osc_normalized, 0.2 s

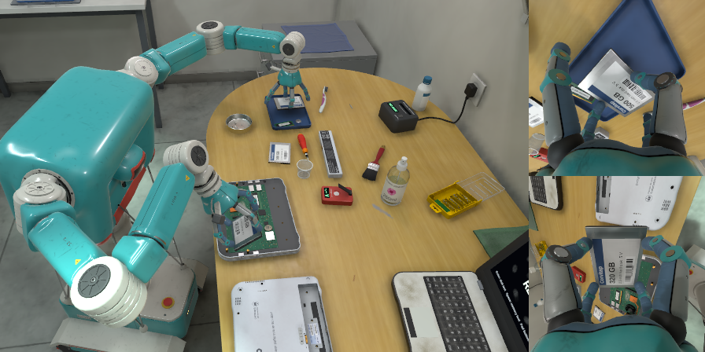R 485 -183 917, 53 0 -85, -77 41 -48, 87, tips 0 -50 123, 51 0 123, 0 50 124, -52 0 123. L 511 503 804, -1 0 -100, -35 94 0, 55, tips 0 33 123, 78 0 121, 0 -35 122, -75 0 122. Base. Camera 615 -794 1674, -10 71 -69, 99 16 3

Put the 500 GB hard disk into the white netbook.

[0.000, 0.000, 0.000, 0.000, 0.000, 0.000, -0.15, 0.000, 0.000, 0.000, 0.000, 0.000, 0.000, 0.000, 0.000, 0.000, 0.000, 0.000, 0.000, 0.003, -0.006, 0.000, 0.000, 0.000, 0.000, 0.37, 0.000, 0.000, 0.000, 0.000, 0.000, 0.000, 0.000, 0.000, 0.000, 0.000, 0.000, 0.000, 0.000, 0.000, 0.000]
